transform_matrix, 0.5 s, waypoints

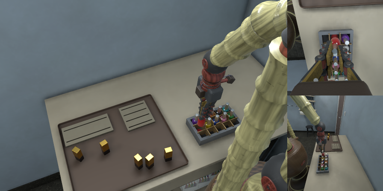R 403 126 150, 1 1 -100, 93 36 1, 12. Base. Camera -233 344 1011, 65 2 -76, -1 -100 -3
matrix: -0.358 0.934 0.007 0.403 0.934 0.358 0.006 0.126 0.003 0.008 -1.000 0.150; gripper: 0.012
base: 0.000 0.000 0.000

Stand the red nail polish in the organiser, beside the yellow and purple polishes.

matrix: -0.365 0.931 0.003 0.402 0.931 0.365 0.012 0.127 0.010 0.008 -1.000 0.130; gripper: 0.003
base: 0.000 0.001 0.000
